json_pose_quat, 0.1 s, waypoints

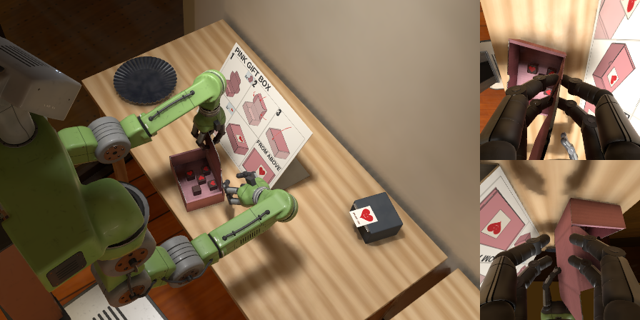R 531 -61 115, 9 76 -64, -99 11 0, 26, tips 18 -21 147, 18 21 146, -18 20 147, -18 -20 146. L 558 99 149, 0 0 -100, 99 -12 0, 0, tips 18 5 145, 18 -8 146, -18 -16 145, -18 -3 143. Base. Camera -91 -674 1547, 40 39 -83, 75 -66 5
{"right": {"position": [0.531, -0.061, 0.115], "rotation": [0.317, -0.604, 0.675, 0.283], "gripper": 0.026, "thumb": [0.018, -0.021, 0.147], "index": [0.018, 0.021, 0.146], "middle": [-0.018, 0.020, 0.147], "ring": [-0.018, -0.020, 0.146]}, "left": {"position": [0.558, 0.099, 0.149], "rotation": [0.001, -0.749, -0.663, -0.002], "gripper": 0.000, "thumb": [0.018, 0.005, 0.145], "index": [0.018, -0.008, 0.146], "middle": [-0.018, -0.016, 0.145], "ring": [-0.018, -0.003, 0.143]}, "base": [0.000, 0.000, 0.000]}

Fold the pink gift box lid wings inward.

{"right": {"position": [0.530, -0.041, 0.110], "rotation": [0.355, -0.584, 0.657, 0.318], "gripper": 0.027, "thumb": [0.018, -0.020, 0.146], "middle": [-0.018, 0.021, 0.147], "ring": [-0.018, -0.021, 0.146]}, "left": {"rotation": [-0.007, -0.747, -0.664, -0.004], "gripper": 0.001, "thumb": [0.018, -0.024, 0.125], "index": [0.018, 0.032, 0.115], "middle": [-0.018, 0.022, 0.121], "ring": [-0.018, -0.028, 0.123]}}
